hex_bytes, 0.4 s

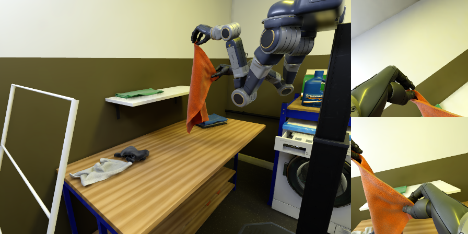R 226 78 1161, -84 51 -17, -40 -38 84, 0, tips 19 39 126, 23 52 126, 8 50 127, -12 47 122, -28 49 109. L 123 -111 1085, -48 54 69, 31 84 -45, 0, tips 14 -36 125, 21 -52 126, 4 -50 126, -13 -47 122, -28 -49 109. Base. Camera 1354, -1 28 96, 100 3 0

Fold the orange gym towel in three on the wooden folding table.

7849326F57C360E5BFFFF80080080080080080080080080080080080080080080074E9148BD74680A7FCFFF800800800800800800800800800800800800800800800800800800
